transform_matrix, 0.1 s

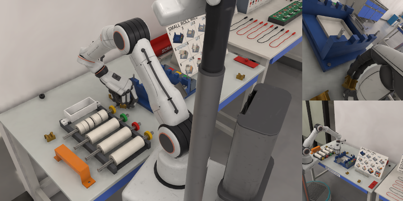R 485 -273 821, -2 -1 -100, -95 -30 2, 38, tips 21 38 176, 33 97 178, 9 97 178, -14 57 94, -30 56 84. Base. Camera -212 651 1762, 39 -67 -63, -86 -50 0
matrix: 0.304 -0.953 -0.022 0.485 -0.953 -0.303 -0.012 -0.273 0.005 0.024 -1.000 0.821; gripper: 0.038; thumb: 0.021 0.038 0.176; index: 0.033 0.097 0.178; middle: 0.009 0.097 0.178; ring: -0.014 0.057 0.094; little: -0.030 0.056 0.084
base: 0.000 0.000 0.000

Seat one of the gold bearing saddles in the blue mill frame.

matrix: 0.303 -0.952 -0.037 0.483 -0.953 -0.303 -0.011 -0.273 -0.001 0.038 -0.999 0.818; gripper: 0.036; thumb: 0.022 0.038 0.176; index: 0.033 0.095 0.178; middle: 0.009 0.096 0.178; little: -0.030 0.055 0.084
